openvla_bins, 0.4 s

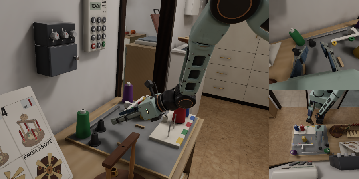R -56 110 870, -79 32 52, 44 -29 85, 55. Base. Camera 499, 8 -93 -35

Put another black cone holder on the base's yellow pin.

108 136 128 128 128 128 102 128 128 128
